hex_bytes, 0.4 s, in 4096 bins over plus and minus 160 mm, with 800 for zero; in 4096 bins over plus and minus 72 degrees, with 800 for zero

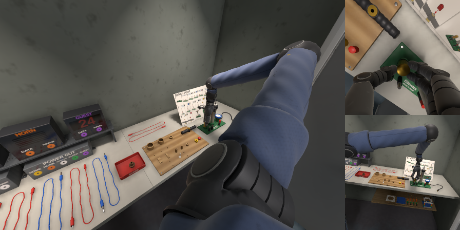R 289 641 846, 0 100 1, 27 -1 96, 23, tips 0 -24 176, 15 23 177, -15 21 177. Base. Head -57 33. Camera 701, 0 55 83, 100 0 0

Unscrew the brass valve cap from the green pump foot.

7F38077FA7FB7FC368F1F80080380380080B80A8007FF7FF800800800800800
